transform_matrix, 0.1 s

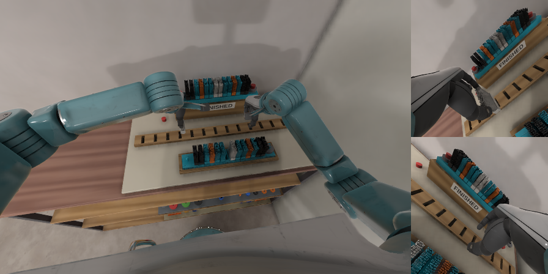R 501 -233 913, 0 0 -100, 100 0 0, 24, tips 15 20 125, 15 73 125, 7 43 74. L 504 18 961, 0 0 -100, -100 0 0, 29, tips 15 -17 124, 15 -77 125, 6 -45 62. Base. Camera 133 -11 1370, 56 -9 -82, -15 -99 0
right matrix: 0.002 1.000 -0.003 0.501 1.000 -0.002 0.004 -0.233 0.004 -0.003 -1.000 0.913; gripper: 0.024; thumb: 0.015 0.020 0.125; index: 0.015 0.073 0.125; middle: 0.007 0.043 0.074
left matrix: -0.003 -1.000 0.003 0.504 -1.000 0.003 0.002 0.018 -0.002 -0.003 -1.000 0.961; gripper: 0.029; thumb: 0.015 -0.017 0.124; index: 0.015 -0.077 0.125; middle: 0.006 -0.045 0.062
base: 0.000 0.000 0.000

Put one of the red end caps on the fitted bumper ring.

right matrix: 0.002 1.000 0.000 0.528 1.000 -0.002 0.003 -0.280 0.003 0.000 -1.000 0.913; gripper: 0.021; thumb: 0.015 0.021 0.124; index: 0.015 0.070 0.125; middle: 0.006 0.043 0.074
left matrix: -0.002 -1.000 0.002 0.478 -1.000 0.002 0.003 -0.027 -0.003 -0.002 -1.000 0.961; gripper: 0.014; thumb: 0.016 -0.033 0.121; index: 0.016 -0.061 0.122
